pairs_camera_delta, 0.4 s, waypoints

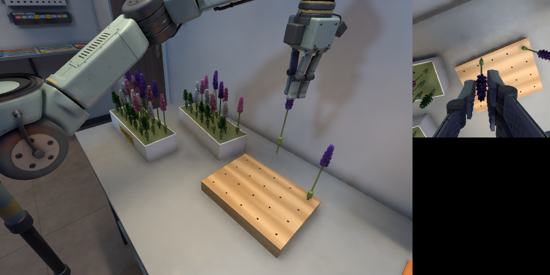R 204 -112 485, -2 83 56, 32 54 -78, 14. Base. Camera 461, 2 -82 -56

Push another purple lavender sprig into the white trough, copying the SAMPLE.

position x=-53 y=-78 z=+116 rotation rx=+0.0 ry=-0.1 rz=+0.1 grip=-3 | base forward=+0 left=+0 turn_left=+0.0
